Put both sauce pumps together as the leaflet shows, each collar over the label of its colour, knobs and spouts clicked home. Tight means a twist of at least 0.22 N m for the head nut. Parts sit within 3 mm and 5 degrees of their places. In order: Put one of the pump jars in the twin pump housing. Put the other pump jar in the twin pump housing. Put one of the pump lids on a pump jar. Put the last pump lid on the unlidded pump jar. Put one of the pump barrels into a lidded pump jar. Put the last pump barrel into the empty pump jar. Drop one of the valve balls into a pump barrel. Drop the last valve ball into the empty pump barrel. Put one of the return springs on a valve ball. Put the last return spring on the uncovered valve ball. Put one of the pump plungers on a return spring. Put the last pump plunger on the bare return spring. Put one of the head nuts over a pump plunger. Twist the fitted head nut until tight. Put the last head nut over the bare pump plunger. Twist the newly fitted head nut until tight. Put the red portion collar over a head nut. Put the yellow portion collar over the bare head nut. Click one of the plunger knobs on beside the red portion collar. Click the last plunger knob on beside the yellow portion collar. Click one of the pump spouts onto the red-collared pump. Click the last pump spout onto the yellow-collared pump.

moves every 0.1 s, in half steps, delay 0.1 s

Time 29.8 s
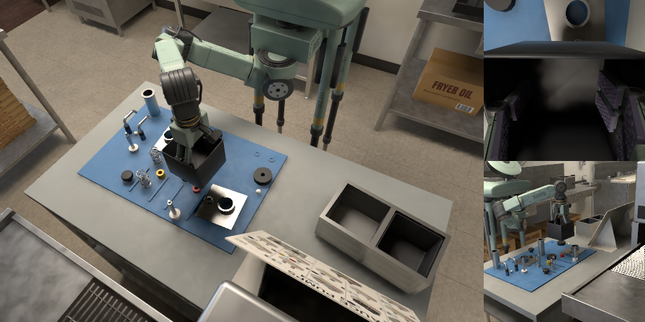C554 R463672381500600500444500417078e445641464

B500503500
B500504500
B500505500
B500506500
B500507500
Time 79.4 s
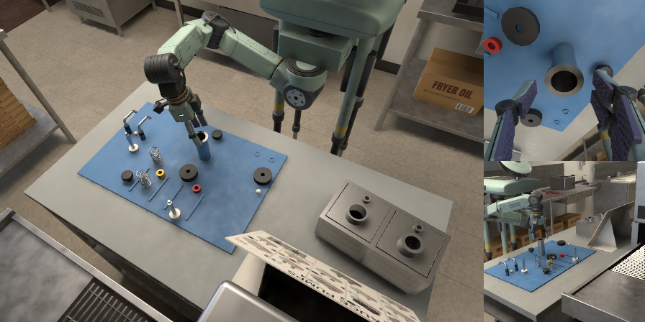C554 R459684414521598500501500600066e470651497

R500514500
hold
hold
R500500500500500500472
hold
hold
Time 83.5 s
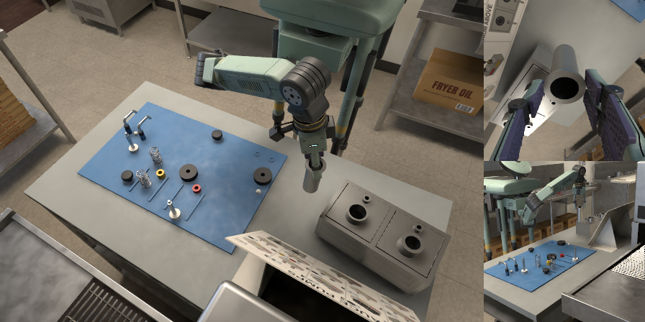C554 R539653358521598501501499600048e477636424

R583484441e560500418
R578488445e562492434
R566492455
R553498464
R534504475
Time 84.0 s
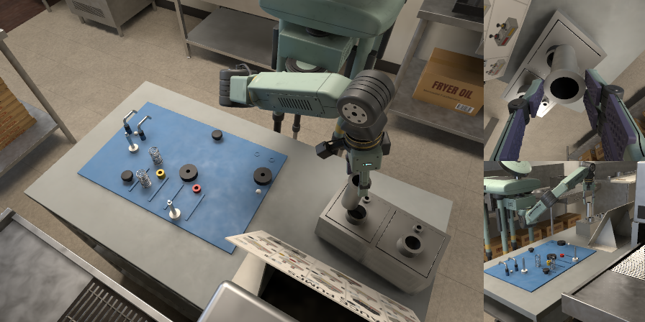C554 R560650345520598501501499600048e493633404

R519508485
R506506494
hold
hold
R500498500
hold
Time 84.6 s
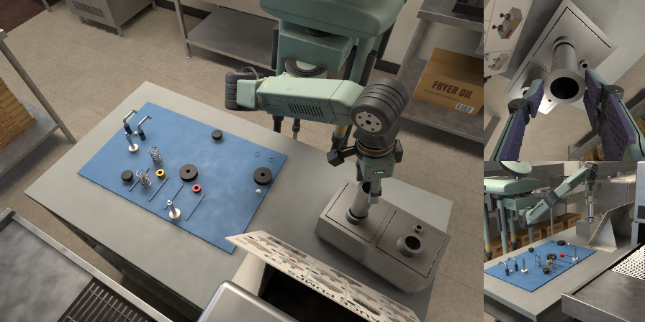C554 R564652342521598500501500600048e497633401

R500504500
R500508500
R499510498
R500508500
R498510501
R498512501
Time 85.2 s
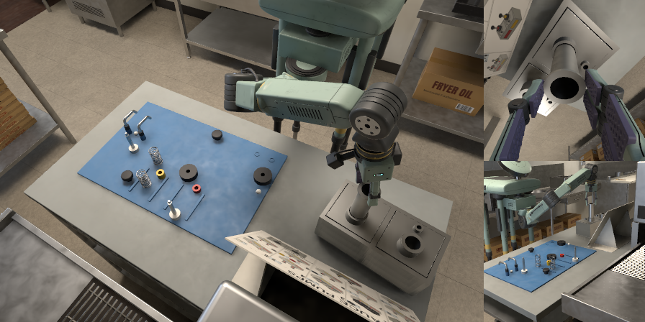C554 R564654341521598500501500600048e496634401

hold
hold
hold
R501524502
R500552500
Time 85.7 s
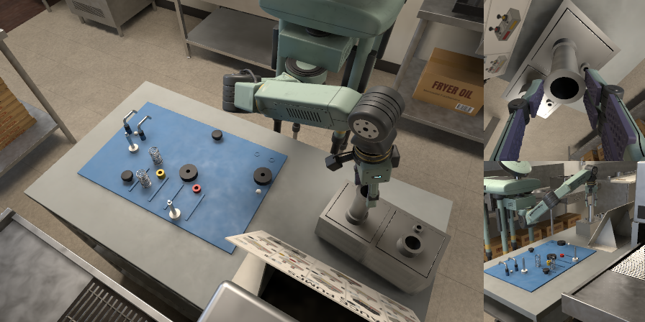C554 R564656341521598500502500600048e495635401

R499574498
R500578500e472540497
R500574500
R500554500500500500518
R498530501
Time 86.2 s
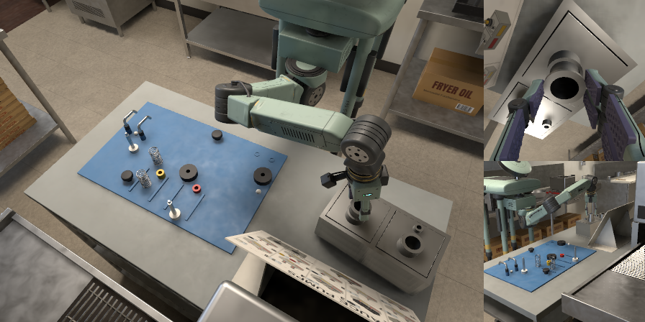C554 R564674341521598500501500600048e489643400

hold
hold
hold
hold
hold
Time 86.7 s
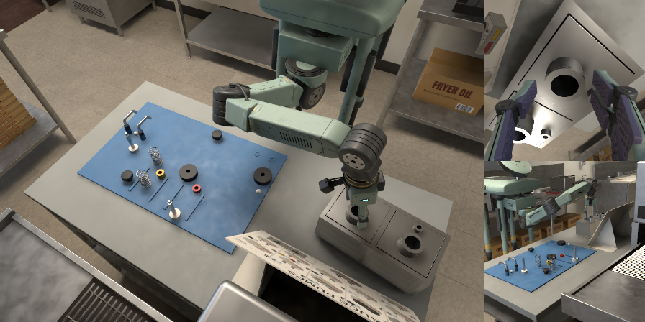C554 R564678341521598500501500600066e488644401

hold
R498490501
R495480503500496500500
R490480507498492501500
R484488508497488502500
R471496517495480503500
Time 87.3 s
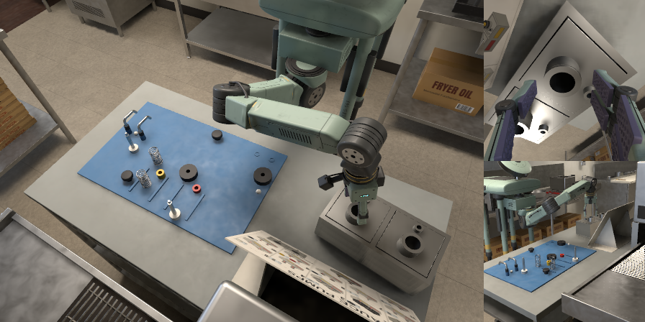C554 R562674342520598499497501600066e488643401

R457500526495472503464
R448506533495466503500
R443510534493464504500
R441516535494462506500e460534527
R443516534494462506500
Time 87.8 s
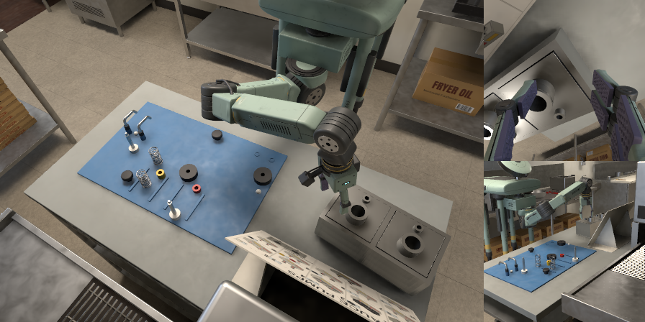C554 R549676350517599499469507595066e479647408

R446518534496462505500
R444518535497462507500e468514541
R445520533497462507500e470502552
R445520533497464507500e472494558
R443522534496462505500e473498560
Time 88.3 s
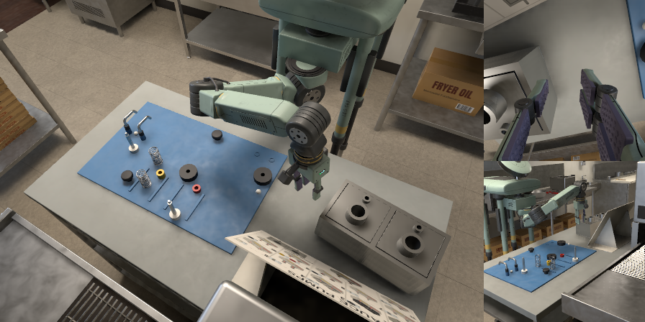C554 R535681359512599500438508578035e470653418

R446522534496462505500e474510554
R448524533497462507500e477508555
R445526533497462507500e479504558
R446526534499462506500e482498563
R449528532499462506500e484502562
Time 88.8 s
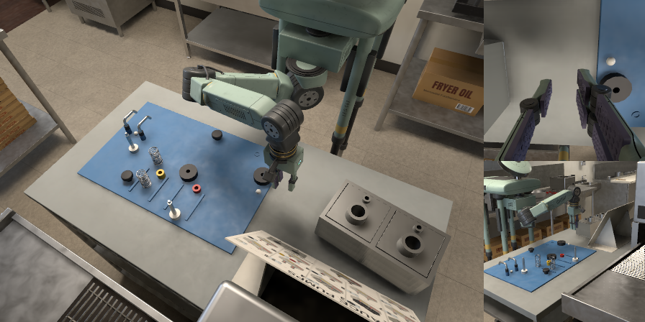C554 R520687368507600499414506551030e463655434

R450532529499462506500e488498561
R450536529499462506500e488508557
R454538529499462506500e489514551
R461542524501464504500e494504548
R472540516501472504500e496504534
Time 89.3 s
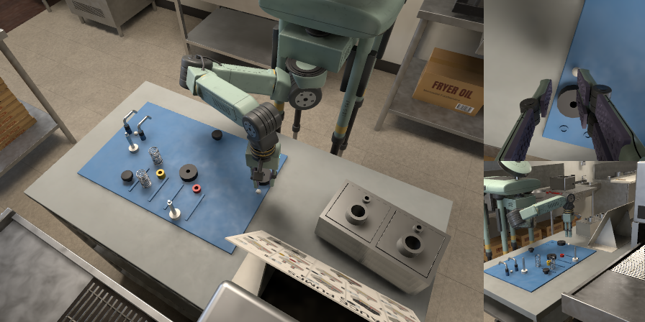C554 R507697376503600500402503518030e459656450

R483534511501478504500
R492524506499484503500
R495516503499490503500
R498508501500494500500
R500502500500498500500
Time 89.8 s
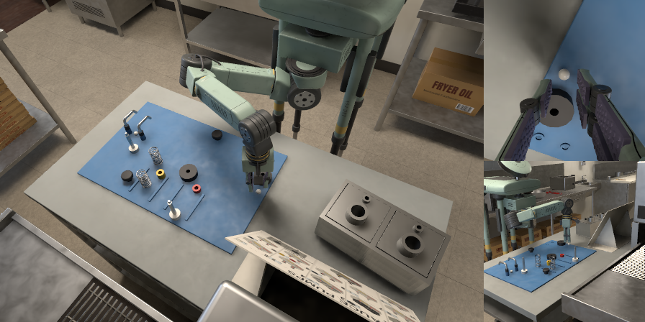C554 R504704378500600500400500502030e458659455

R500500500
hold
R500502500
R500514500
R501528497
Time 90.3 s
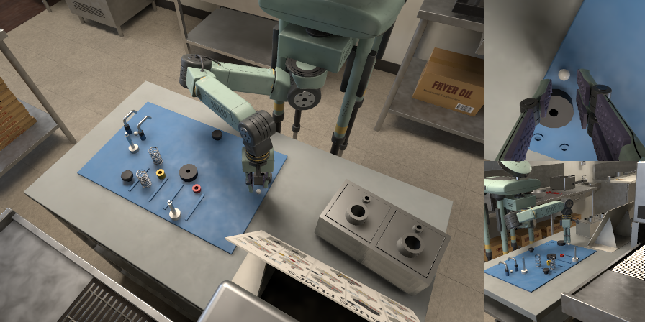C554 R504704378500600500400500502030e458659455

R501532497
R500528500
R501516502
hold
hold
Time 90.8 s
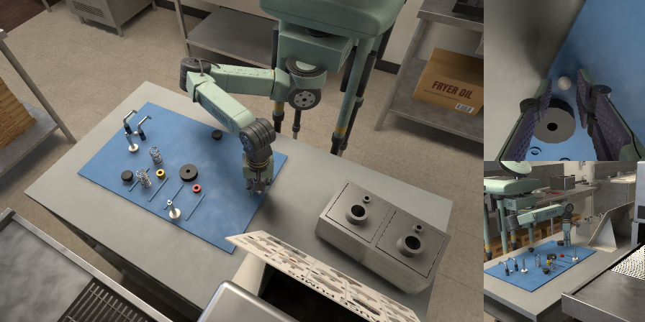C554 R504711378500600500400500502030e457662455

R500500500500500500481
hold
hold
hold
hold
hold
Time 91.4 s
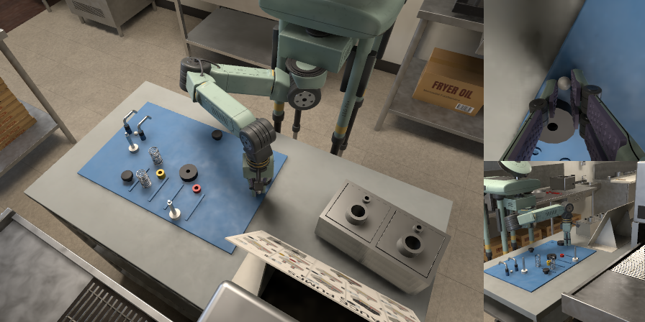C554 R504711378500600500400500502015e457662455

hold
R500500500500500500496
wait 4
R500484500
R500468500
R500460500
R500466500
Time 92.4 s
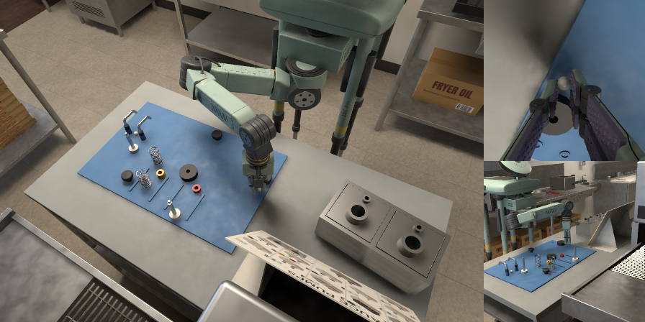C554 R504706378500600500400500502015e458661455

R499480498
hold
R500500500
hold
R502496499
R510478493
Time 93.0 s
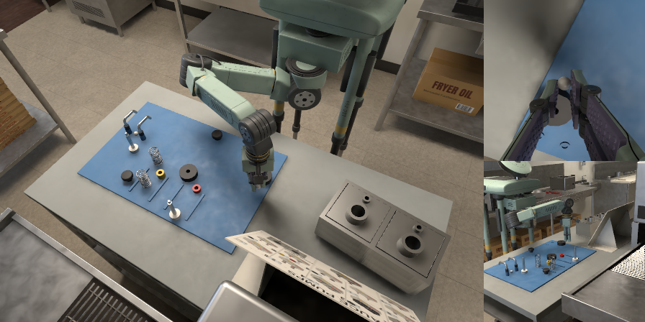C554 R504703378500600500400500502015e458659454

R523456484
R546444471
R566444458
R577448450
R579456449
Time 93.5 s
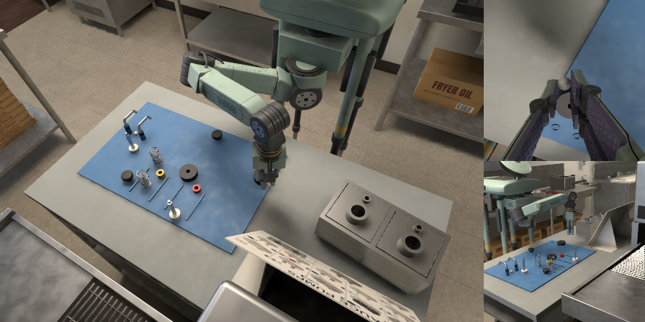C554 R513692372500600500400500502015e462650444

R581460448
R582464447e545474416
R582466447e544498405
R581470445e549500409
R584470446e559486419
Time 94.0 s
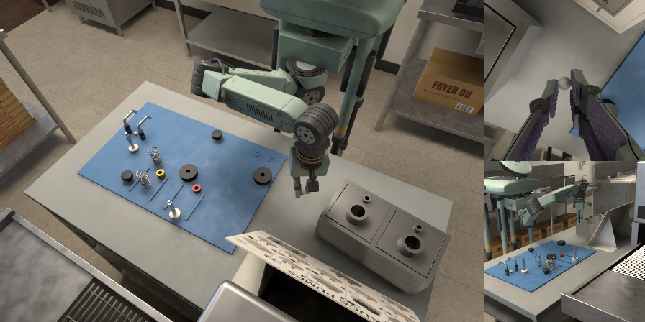C554 R535681358500600501400500502015e474642421

R587472446
R586472445e569492424
R583476444e571508423
R584478443e579504427
R587482443
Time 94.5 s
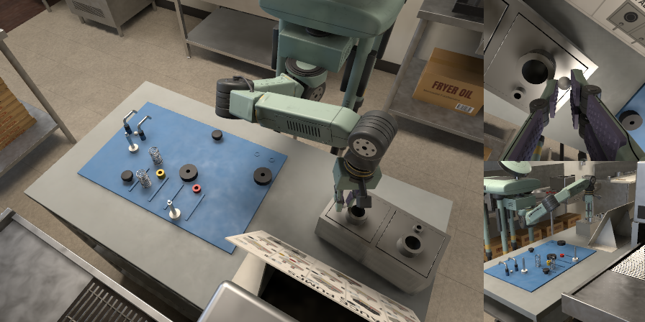C554 R557673343500600501400500502015e492640399

R587484446
R586488445
R581494445
R577500450
R561512461
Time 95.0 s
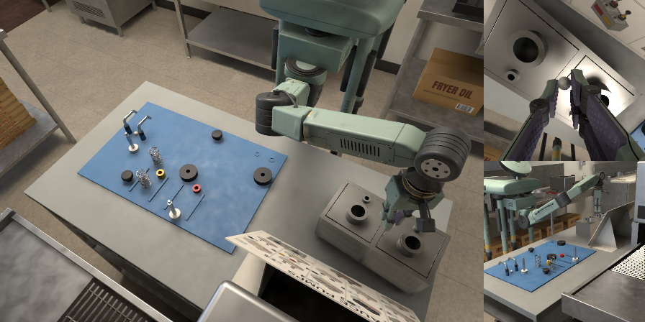C554 R580669328500600501400500502015e517639385

R543520471
R523524480
R508520490
R502512499
hold
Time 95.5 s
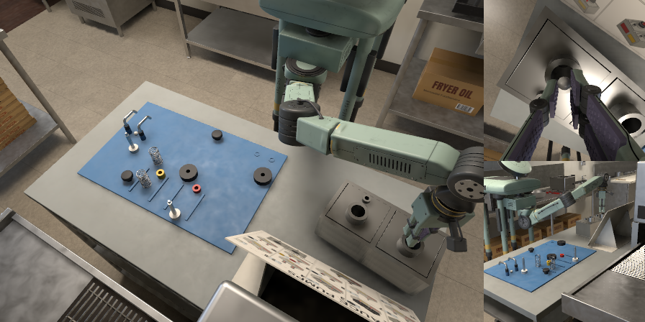C554 R590674322500600500400500502015e528641380

R500500500
hold
hold
R500508500
R501516502
R501514502
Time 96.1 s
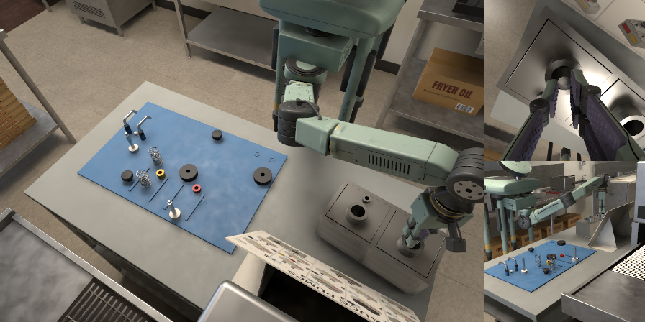C554 R591675322500600500400500502015e528642380

R500506500
hold
hold
R500500500500500500510
hold
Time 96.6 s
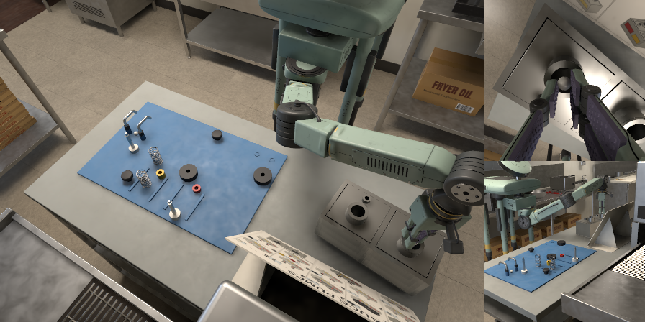C554 R591677322500600500400500502015e527642380

hold
hold
hold
hold
hold
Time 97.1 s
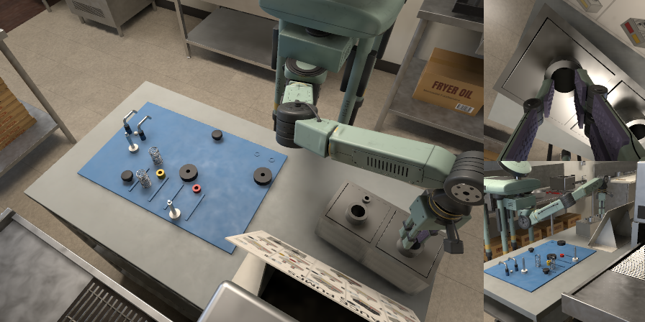C554 R591677322500600500400500502025e527642380

R498486501
R492474506500498500500
R470474520500494500500
R443484534500490500500
R420492547500486500500
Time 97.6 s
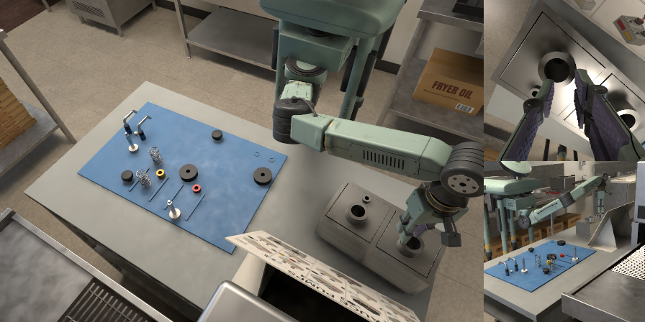C554 R587673325500600500400500499025e525641381

R409496554502484499503
R406500557502484499500
R404502558501482502500
R405504559501482502500e412516552
R403504561503482501500
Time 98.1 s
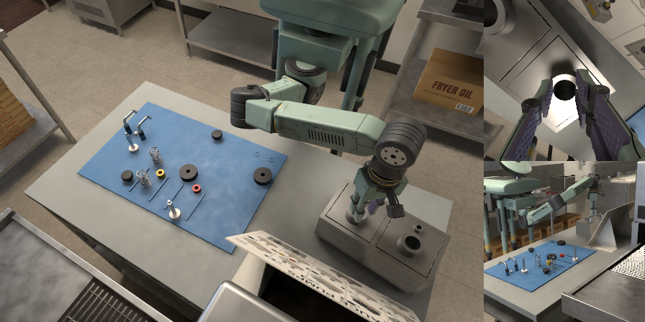C554 R562672339500600499401500484028e500640394

R404504558503482501500
R402506559503482501500
R404506558503482501500
R402506559503482501500e436516580
R402506559501482502500e441508591
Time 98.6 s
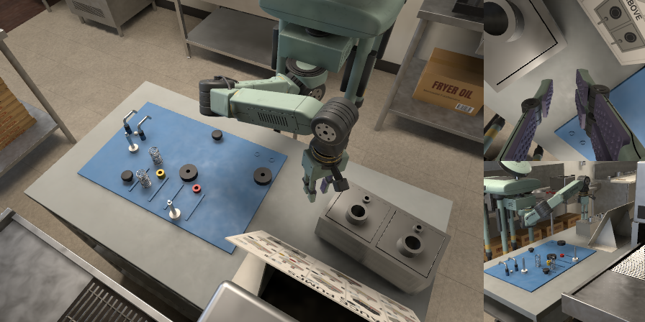C554 R537673355500600499405500468028e478646411

R404506558501484502500e448512591
R404508558503484501500e457506597
R404508558503482501500e467492609
R403506561501482502500e473496610
R407506558500484500500e480504603
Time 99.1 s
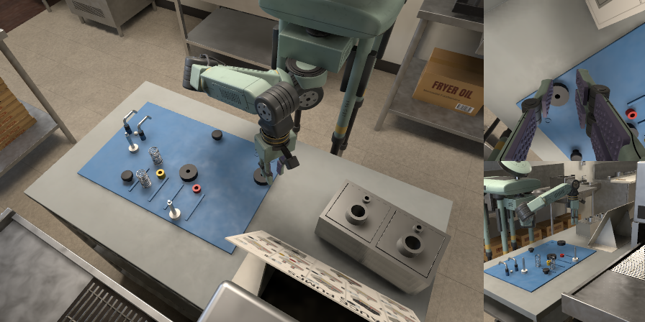C554 R511675370500600500412500453028e465648437

R407508556502484499500e488504600
R404508558503482501500e497496603
R405508559501482502500e500504592
R408508557501482502500e506502588
R404510558501482502500e508506584
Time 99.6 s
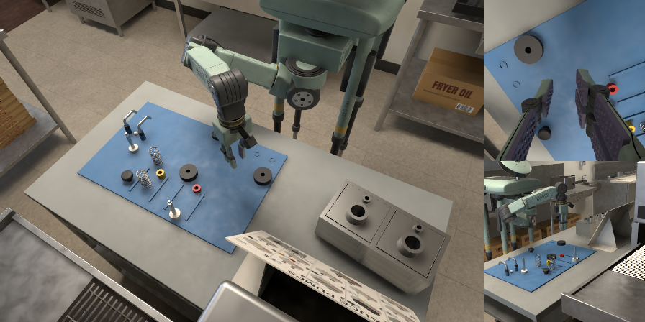C554 R486677386500600500420500440028e462649464

R404508558501484502500e515500579
R406508557500484500500e514504570
R406510557500482500500e520498566
R406510557501482502500e515506555
R406508557501484502500e517502546
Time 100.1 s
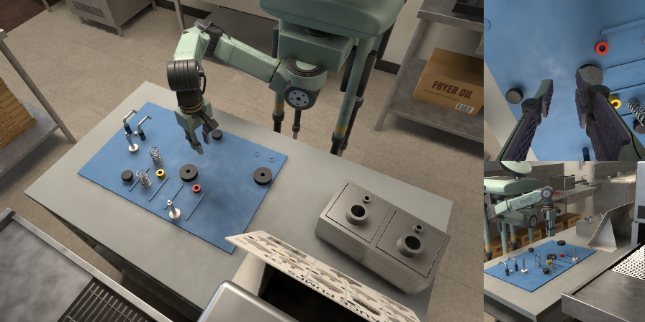C554 R461680402501600500431500428028e466650485

R406510557501484502500e518496541
R404510558501482502500e512504533
R406510557499482503500e511504527
R406512557501482502500e512498521
R405512559501482502500e505504514
